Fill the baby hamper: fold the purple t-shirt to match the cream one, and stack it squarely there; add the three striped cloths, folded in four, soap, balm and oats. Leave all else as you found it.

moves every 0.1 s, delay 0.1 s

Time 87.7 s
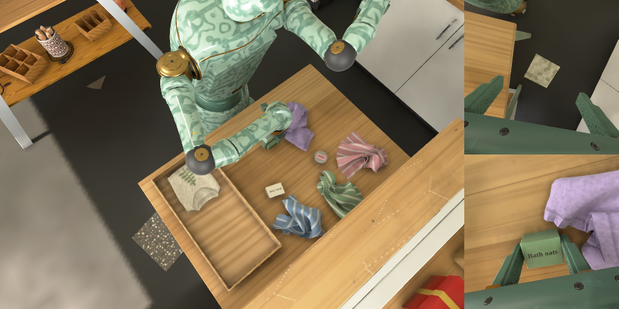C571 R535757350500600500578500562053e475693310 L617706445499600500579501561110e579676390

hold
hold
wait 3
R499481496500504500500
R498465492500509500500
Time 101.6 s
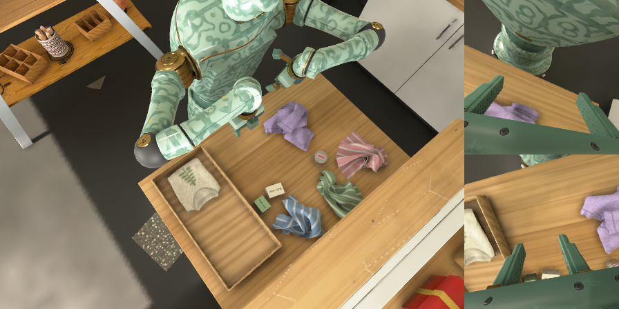C571 R508718346500600500579500561051e446671309 L540719398475590536566488574110e613686419

L529511475478511488500e505479515
L524505481483509489500e503482512
L518502486487507492500
L511500492492505495500
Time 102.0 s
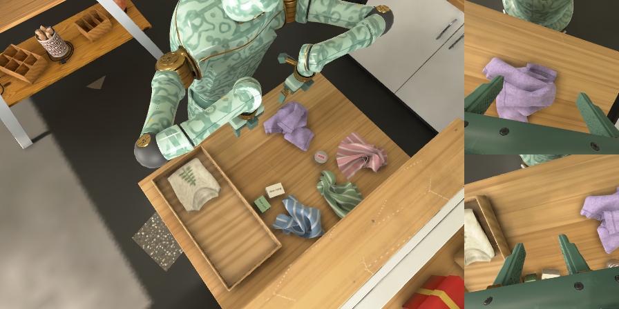C571 R508718345500600500579500561051e446671309 L553726387495600508576499565110e615677425

L506500496496503497500
hold
hold
hold
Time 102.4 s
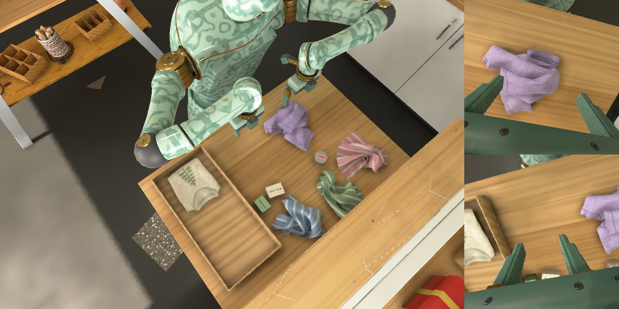C571 R508718345500600500579500561051e446671309 L556726385500600500579500561110e616675427

hold
hold
L499498501
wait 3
R507504503504499496497 L503499503500500500491
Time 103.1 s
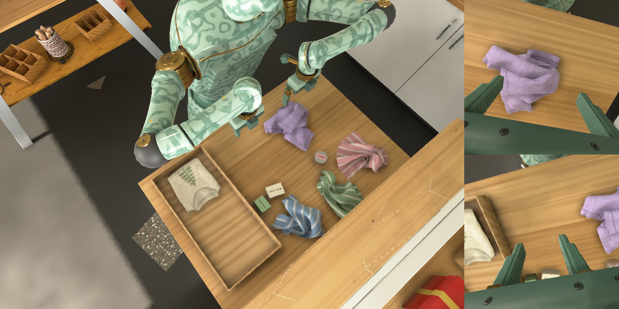C571 R508718346500600500579500561051e446671309 L556726385500600500579500562110e615675427

R516509506509497491495 L508497507500500500483
R523513507511497489500 L512495510
R527516508510498488500 L514494511500499500491
R530518509510498488500 L516494512
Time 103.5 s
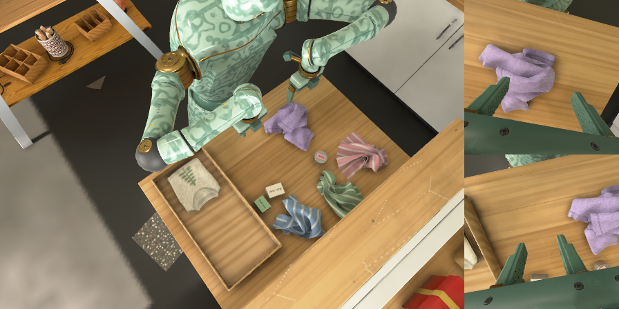C571 R514722347510599510576486563046e445678308 L559725387500600500579500561093e617674431

R532519510510497488496 L517494513500500500492
R534520510510497488500 L519494514
R535520510510497488500 L519493515500500500491
R534520509510498488500 L518493515
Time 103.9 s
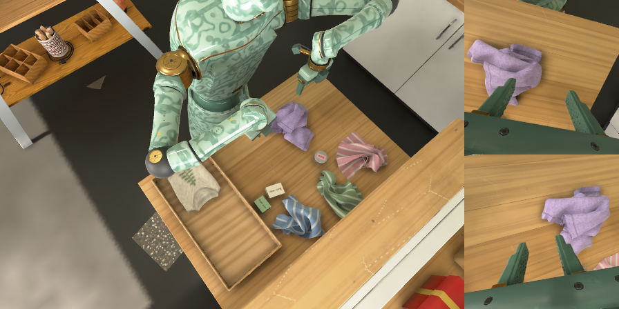C571 R527730351525593525570464562042e449689306 L567722393500600500579500562076e620674442

R533519509511498488496 L517493513500500499491
R530517509511497488500 L516494512
R527514508510497488500 L515495511501499500492
R522511507510498488500 L512496509
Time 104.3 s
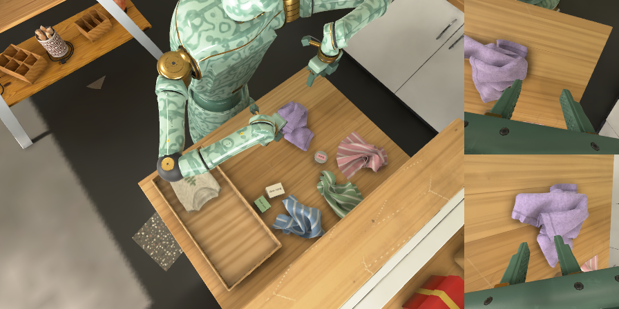C571 R543739355540581542559442557038e453705308 L575719399500600500579500562050e622673455

R517508505509499489500 L508497507500500500500
R509504503506499492500 L504498504
R503500501502499496497
R500499500500500499500
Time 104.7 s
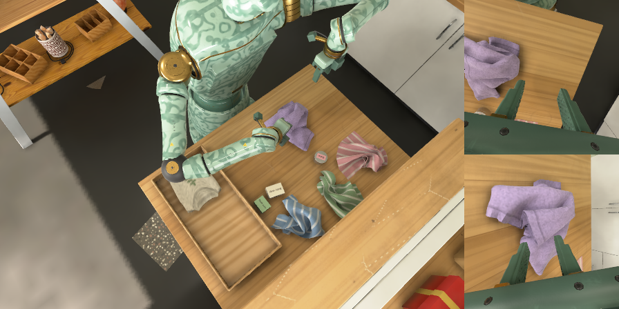C571 R549742357548571551549429551038e452712309 L578718401500600500578501562050e622673459

hold
hold
hold
R502504504
R505508507
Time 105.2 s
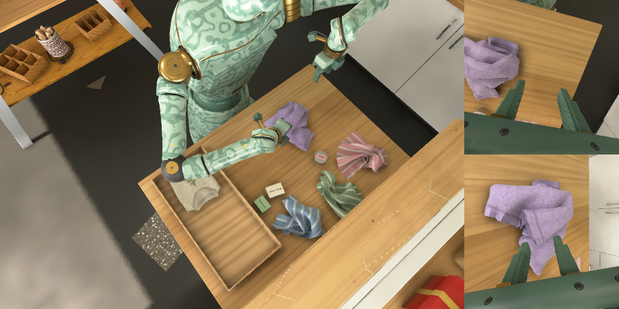C571 R549742357549571551549429551035e452712309 L578718401500600500578500562050e622673459

R508512509
R509513509
R509511508
R507507508
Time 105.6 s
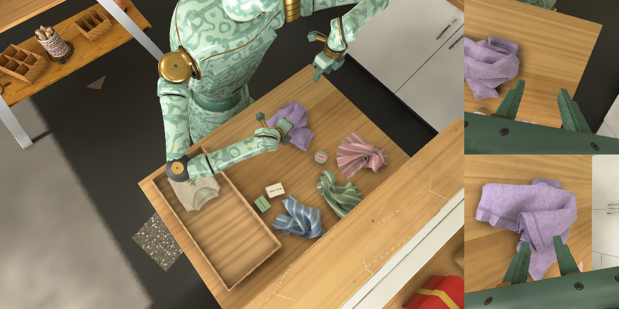C571 R552747360549571551549429551035e456714311 L578718401500600500578500562050e622673459

R506503506
R505500504
R504498503
R502498503
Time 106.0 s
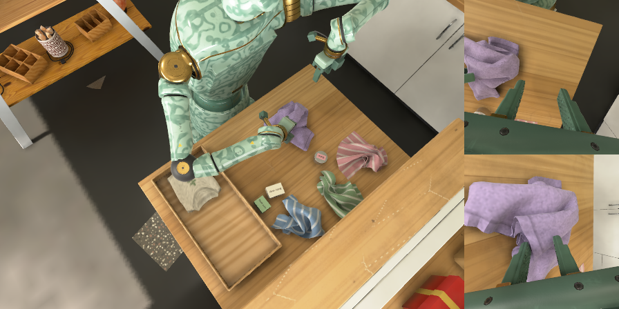C571 R555749363549571551549429551035e459716311 L578718401500600500578500562050e622673459

R501499502
hold
hold
R500499500500500500492
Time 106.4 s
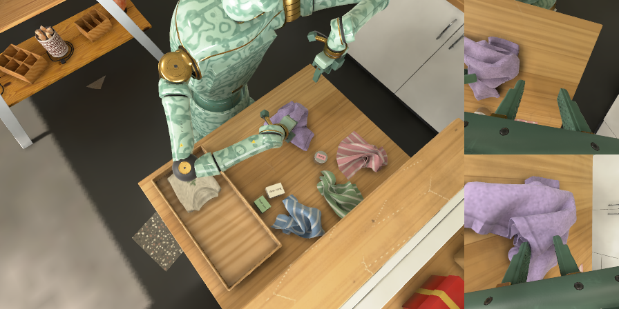C571 R555749363549571551549429551035e460716311 L578718401500600500578500562050e622673459

hold
hold
hold
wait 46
R499500501500500500490
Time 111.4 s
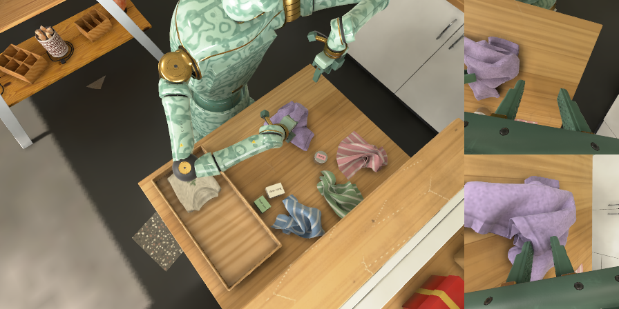C571 R555749363549571551549429551027e460716311 L578718401500600500578500562050e622673459

hold
hold
R500499500
R500499500500500500493
hold
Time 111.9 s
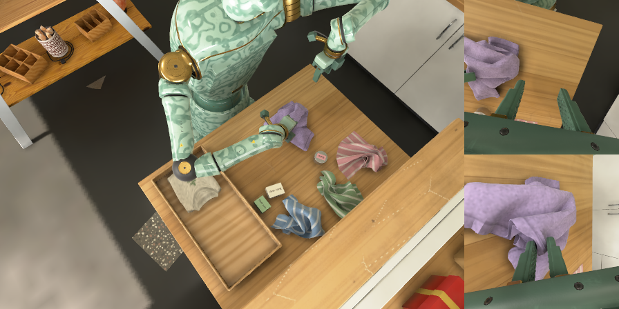C571 R555749363548571551549429551017e460716311 L578718401500600500578500562050e622673459

R500499500500500500497
hold
R499500501500500500504
R499500501500500500495
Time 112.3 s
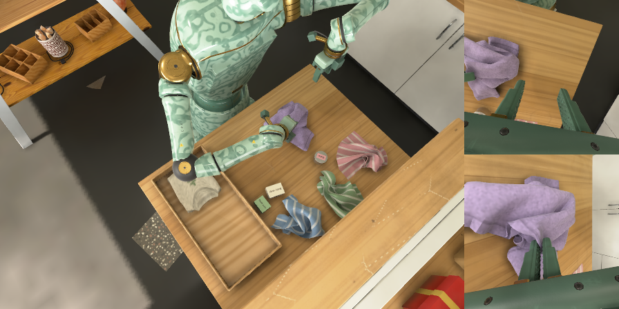C571 R555749363548571551549429551006e460716311 L578718401500600500578500562050e622673459

hold
hold
hold
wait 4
R499491499499503500500
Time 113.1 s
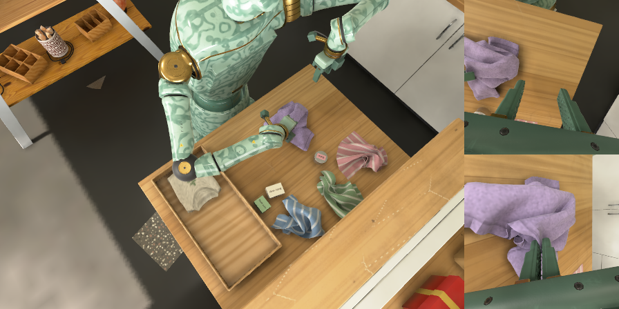C571 R555749363548571551549429551004e460716311 L578718401500600500578500562050e622673459

R499481498499506500500
R498474498499506501500
R498470498498506501500
R497469497498506501500
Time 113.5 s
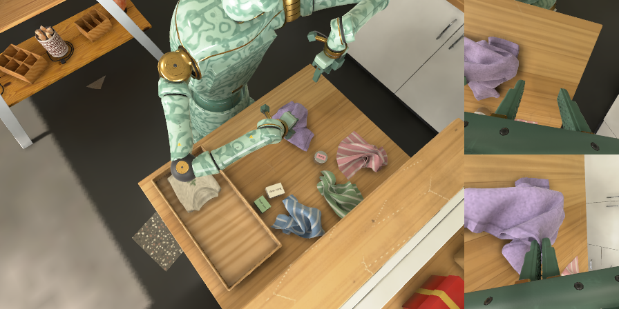C571 R555741362552572547553430548004e460712310 L578718401500600500578500562050e622673459

R496470497499507501500
R495472496500509501500
R494474495499510501500e497488497
R493476494499511501500
